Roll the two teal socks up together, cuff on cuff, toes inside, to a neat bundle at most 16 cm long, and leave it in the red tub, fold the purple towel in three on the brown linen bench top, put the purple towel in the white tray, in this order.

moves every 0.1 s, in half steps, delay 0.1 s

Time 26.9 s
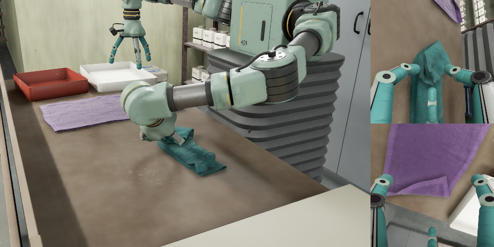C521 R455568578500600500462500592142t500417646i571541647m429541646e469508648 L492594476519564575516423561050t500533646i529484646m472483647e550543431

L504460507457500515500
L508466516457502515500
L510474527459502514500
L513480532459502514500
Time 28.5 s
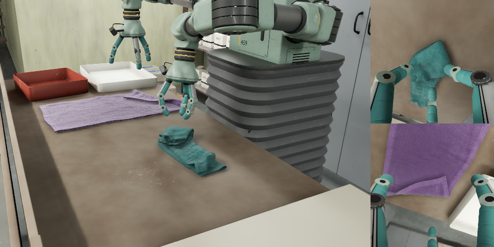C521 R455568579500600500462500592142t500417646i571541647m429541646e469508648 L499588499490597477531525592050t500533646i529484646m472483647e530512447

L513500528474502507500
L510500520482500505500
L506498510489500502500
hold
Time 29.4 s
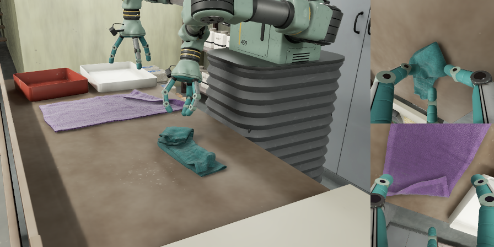C521 R455568579500600499462500592142t500417646i571541647m429541646e469508648 L501588503486591460530542585050t500533646i529484646m472483647e519507463

L500554488
L502554492500496500500
L502544496
L502532499
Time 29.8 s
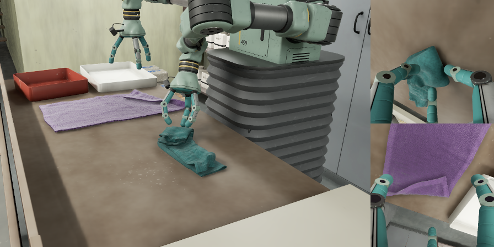C521 R455568579500600499462501593142t500417646i571541647m429541646e469508648 L501598502487591460528542586050t500533646i529484646m472483647e518513463

L503518501
hold
hold
Lt500503501
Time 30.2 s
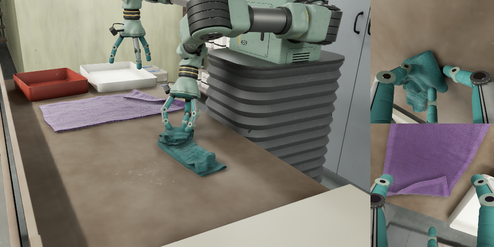C521 R455568579500600499462501593142t500417646i571541647m429541646e469508648 L501601502487591460528542586049t500531645i529484646m472483647e517517463

hold
Lt500504502
hold
Lt500498501i496502500m504503500
L502502496t500497501
L502504496t500496500i496502500m504503500
Lt500496500i496502500m505502500
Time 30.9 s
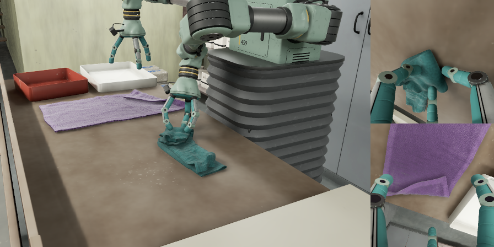C521 R455568579500600499462501592142t500417646i571541647m429541646e469508648 L501601502487591460528542586042t500527646i526485646m474486647e517517463

L503502498t500496501i496502500m505502500
L502502499t500497501i496502500m505503500
L502502499t500497501i496502500m505503500
L502502499t500496500i496502500m505503500
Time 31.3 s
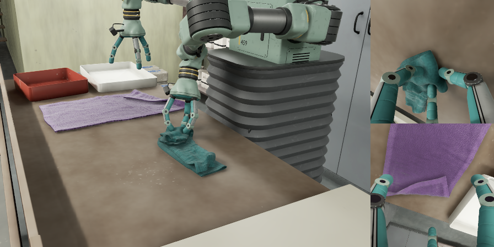C521 R455568579500600499462501592142t500417646i571541647m429541646e469508648 L501602502487591460528542586031t500521646i522487647m479488647e517517463

L503504498t500496500i496502500m505503499
Lt500496500i496503500m505503499
L502504499t500496501i495503500m505503500
Lt500497501i495503500m505503500
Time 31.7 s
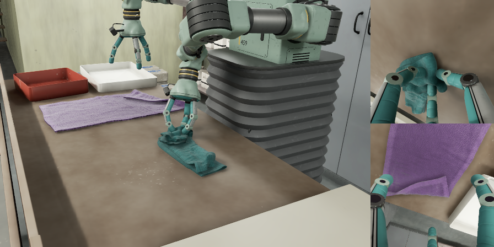C521 R455568579500600499462501592142t500417646i571541647m429541646e469508648 L501603502487591460528542586022t500516646i518489647m483490647e517518463

L502504499t500496500i494503499m505503499
Lt500496500i494504499m506504499
L503504498t500495500i494504499m506505499
L503504498i498502499m502502499
L503506498t500495500
Lt500494499
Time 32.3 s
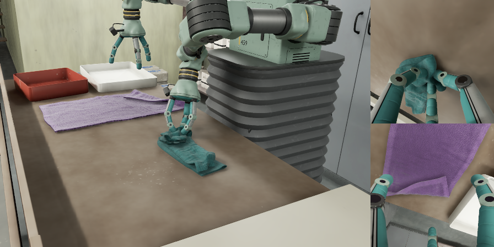C521 R455568579500600499462501593142t500417646i571541647m429541646e469508648 L501603502487591460527542586014t500510647i515491648m486490648e517518464

Lt500497499i497503498m503504498
Lt500495497i491506496m509507496
Lt500492495i486509493m514510493
Lt500489494i483511491m517512491
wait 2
Lm515511491
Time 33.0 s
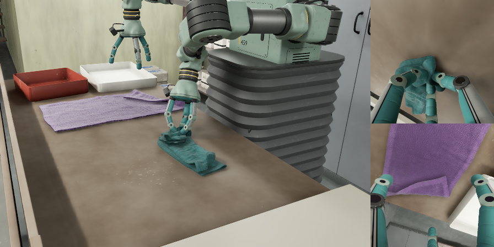C521 R455568579500600499462501592142t500417646i571541647m429541646e469508648 L501603502487590459527543586009t500507646i512491647m488490647e517518464

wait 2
L502492496511496498500
L503484493518490495500
L503474489529484494500
L503466486535482492500
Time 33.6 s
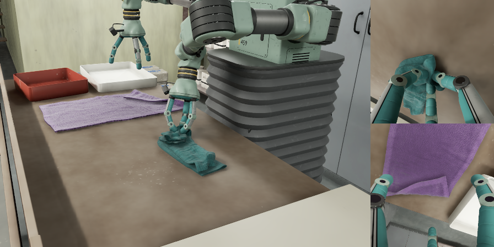C521 R455568579500600499462501593142t500417646i571541647m429541646e469508648 L501602501490593465525536590008t500507646i512491646m489491647e519518460

L503460482540480492500
L502460477541480493500
L504464472539478494500
L504466469539478494500
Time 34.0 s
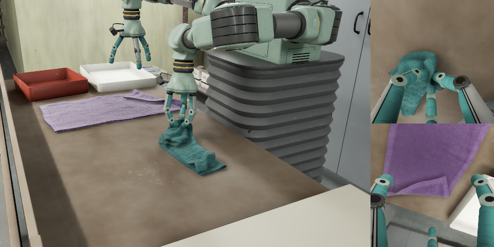C521 R455568579500600499462501592142t500417646i571541647m429541646e469508648 L501595499498599489514512598008t500507646i512492646m489491647e530520445

L505468464540480496500
L506470461539480499500t500489494
L507476458539480502500
L507480458539478502500
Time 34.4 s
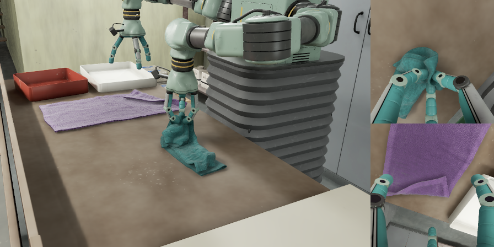C521 R455568579500600499462501592142t500417646i571541647m429541646e469508648 L502590493500599514501486599008t500507647i512492646m489491647e545524432

L507484455540478503500
L507486455540480503500
L507492455539480506500
L508496457539480506500
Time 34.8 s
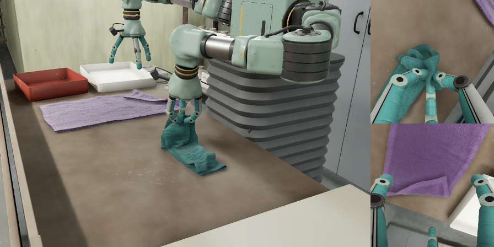C521 R455568579500600499462501592142t500417646i571541647m429541646e469508648 L502587485494592538488462592008t500508647i512492646m490491646e561530423

L508502457540478508500
L508504460539478509500
L507510462537478510500
L506512465538480512500
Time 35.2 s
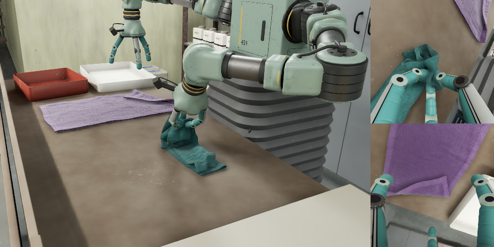C521 R455568578500600499462500592142t500417646i571541647m429541646e469508648 L503587478483580558479439577007t500508647i512492646m490491646e577538419

L507518470537480514500
L506522472537480514500
L507524477536480515500
L505526482536480515500
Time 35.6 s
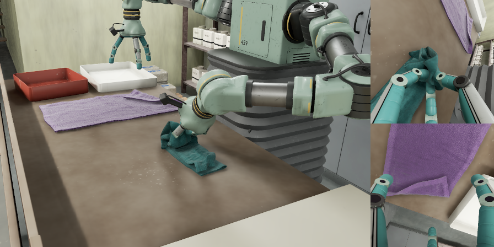C521 R455568578500600500462500592142t500417646i571541647m429541646e469508648 L504591473469562572476421557007t500508647i512493646m490491646e590545418

L506526487531480516500
L505526492528482515500
L504520495522486512500
L503514498517490508500
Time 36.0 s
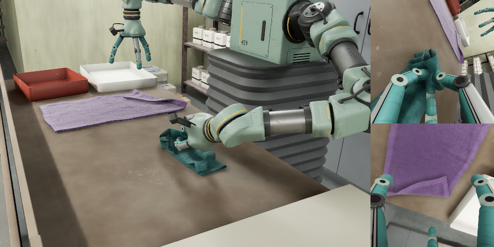C521 R455568578500600500462500592142t500417646i571541647m429541646e469508648 L504595470455543578479410537007t500508647i512493646m491491646e599553420

L502506499
L501502502504498502500
L501498502
hold
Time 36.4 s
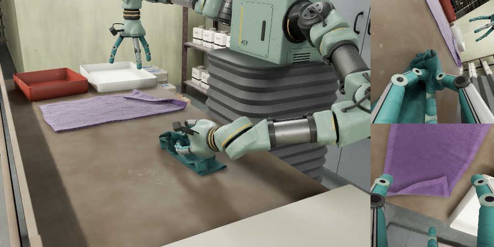C521 R455568578500600500462500593142t500417646i571541647m429541646e469508648 L504597470451537579480407531007t500508647i512493646m491491646e601556422

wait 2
L504498500t500489494m512510493
L505498497497500499500t500499497i495503496m504506496
L506496494496500498500t500516500i510495500m488497500
L506496494496500498500t500526500i520489501m478490501
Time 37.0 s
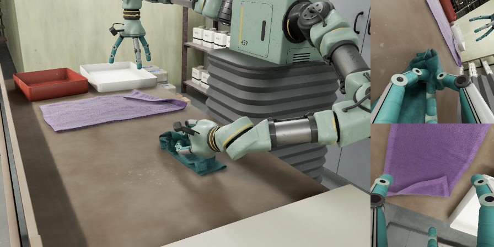C521 R455568578500600500462500592142t500417646i571541647m429541646e469508648 L504597469451538579480407532009t500511646i512493646m490492646e601556422

L506496494496500498500t500525500i522487501m477488501
L507496496496500498500t500516500i514492501m485492501
L508494490490500495500
L514492484485500491500t500502500i501499500m498499500
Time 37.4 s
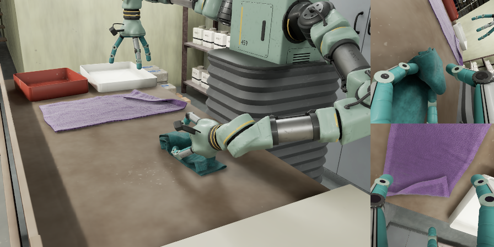C521 R455568578500600500462500592142t500417646i571541647m429541646e469508648 L505596468452541578478409535059t500537647i532481647m468481647e602555421

L517486475474502485500
L521482473468502483500
L516474473461502482500
L514468482459502483500
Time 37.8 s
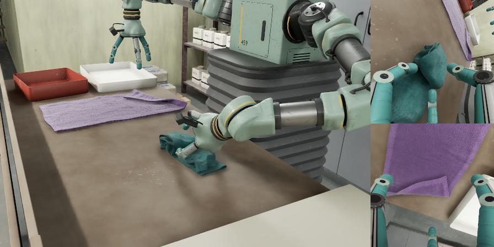C521 R455568578500600500462500592142t500417646i571541647m429541646e469508648 L508595463457557570471418549060t500538647i533481647m467481647e603548419

L508460490458504486500
L505456497458506489500
L500458504458508489500
L496462509458508489500
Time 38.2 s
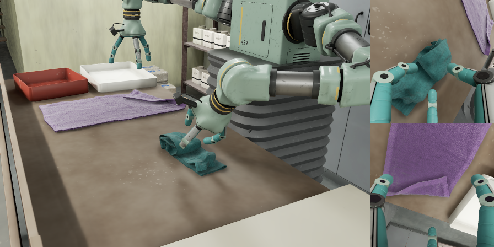C521 R455568578500600500462500592142t500417646i571541647m429541646e469508648 L510589461464577553466437570060t500538647i533481647m467481647e601539417

L492468517458510489500
L488474522458510489500
L484482527458510489500
L480488529459510488500
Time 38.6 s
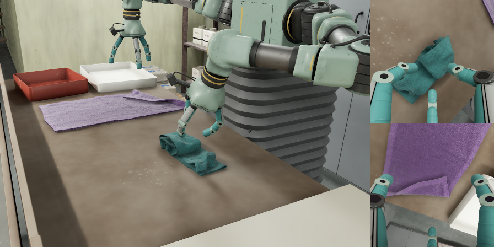C521 R455568578500600500462500592142t500417646i571541647m429541646e469508648 L508584463473591531467461586060t500538647i533481647m467481647e591533416

L480492532460510485500
L479496537460510485500
L477498538460512485500
L475500539460512485500
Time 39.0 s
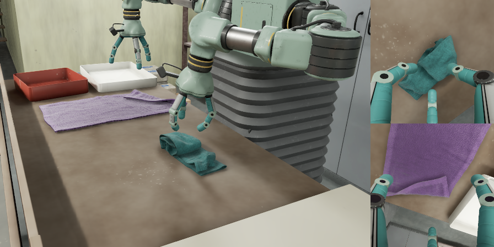C521 R455568578500600500462500592142t500417646i571541647m429541646e469508648 L504583468483598508470487595060t500538647i533481647m467481647e572527419

L477500538461512482500
L477502538461510482500
L477502538462510481500
L477502538463510483500
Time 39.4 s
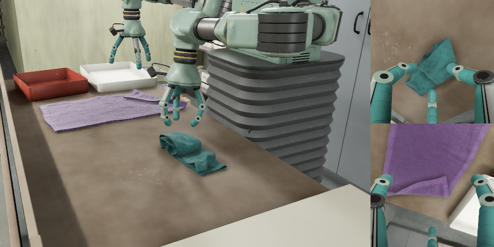C521 R455568579500600500462500592142t500417646i571541647m429541646e469508648 L500584475494599484478514596060t500538647i533481647m467481647e551519429

L479502534466510484500
L483502530470508486500
L488500522475506487500
L492500517483506492500
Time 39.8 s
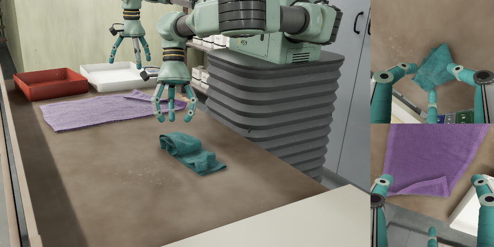C521 R455568579500600499462500592142t500417646i571541647m429541646e469508648 L496585480503593463486537592060t500538647i533481647m467481647e533513443

L496500509491504494500
hold
hold
hold
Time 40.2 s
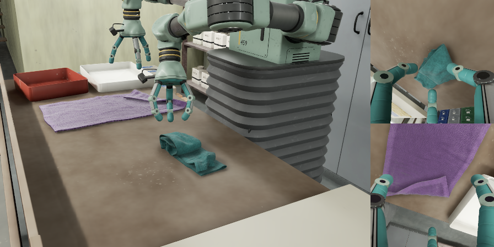C521 R455568579500600499462501592142t500417646i571541647m429541646e469508648 L495585482506591458489542590060t500538647i533481647m467481647e527511450

hold
L520518502501504502500
L536540505501510502500
L543560504500512500500
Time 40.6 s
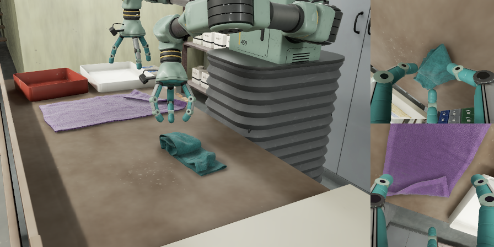C521 R455568579500600499462501592142t500417646i571541647m429541646e469508648 L496587482504591458490542590060t500538647i533481647m467481647e528511449

L534566502500508500500
L520560502500504500500
L510546501
L503524501
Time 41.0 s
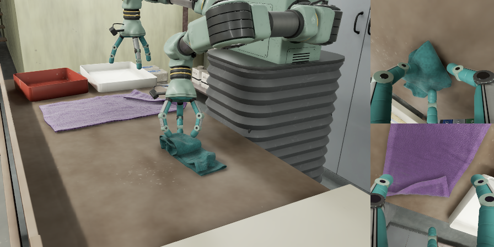C521 R455568579500600499462500592142t500417646i571541647m429541646e469508648 L501598483503591458495542590060t500538647i533481647m467481647e528519448

hold
L503502498
hold
hold
Lt500496501i495503500m505502500
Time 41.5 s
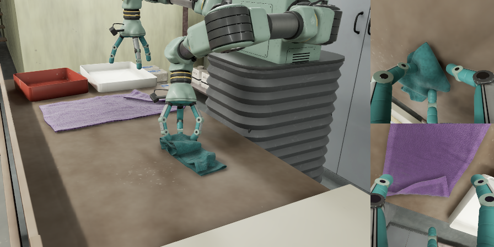C521 R455568579500600499462501592142t500417646i571541647m429541646e469508648 L501600483502591458495542591059t500537646i533481647m467481647e527521448

L503502498
Lt500496500m504503500
L503502498t500495500i495503500m504503500
L503502498t500495500i495503500m504503500
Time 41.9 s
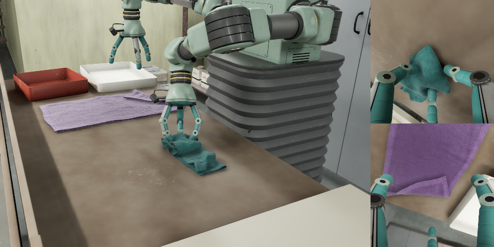C521 R455568579500600499462501592142t500417646i571541647m429541646e469508648 L501601483502591458495542591050t500532646i529483647m471483647e527522448

L502502499i495503500m505503500
L502502499t500496501i495503500m505503500
L502502499t500496500i495504499m505503499
L503504498t500495500i494504499m505503499
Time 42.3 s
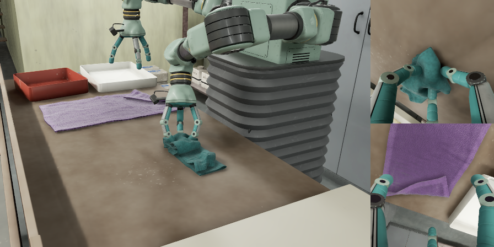C521 R455568579500600499462501592142t500417646i571541647m429541646e469508648 L501602483502591458495542591038t500525647i524485647m475486647e527522448

L503506498t500495500i494504499m505503500
Lt500496500
Lt500496501i494503500m505502500
L502504499t500496500m506503499
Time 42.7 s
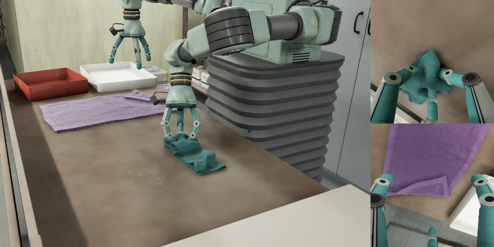C521 R455568579500600499462501593142t500417646i571541647m429541646e469508648 L501602483502591458495542590030t500519646i522487647m478488648e527523448

Lt500495500i496503499m507504499
L503506498t500495500i498502498m503501499
Lt500495500
L503506498t500494500
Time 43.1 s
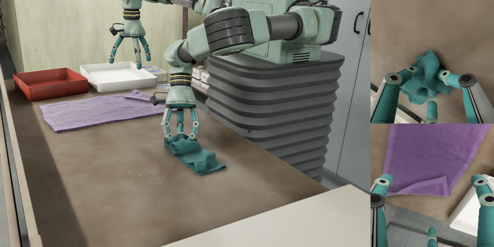C521 R455568579500600499462501592142t500417646i571541647m429541646e469508648 L501603483502591458495542590027t500515647i522487648m479487648e527523448

Lt500494500i498502499
Lt500498499
L503506498t500495497i492506497m509507496
Lt500491495i486510494m515510494
L503506498t500488494i483511492m518512492
